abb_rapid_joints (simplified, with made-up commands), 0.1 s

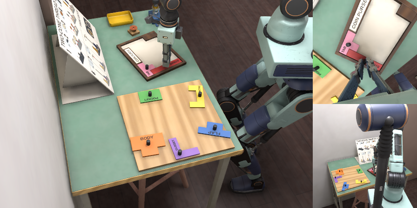R joints 11 34 17 116 -17 32 32, 464 23 38, 0 0 -100, -24 -97 0, 11. Torso joints 339. Base. Camera 507 1073 980, 0 -66 -75, -100 -1 1
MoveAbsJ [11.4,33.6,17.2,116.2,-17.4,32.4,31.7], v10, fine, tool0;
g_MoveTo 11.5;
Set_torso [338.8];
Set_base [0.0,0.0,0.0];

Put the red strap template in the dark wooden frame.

g_MoveTo 22.7;
Set_base [0.0,-0.1,0.0];
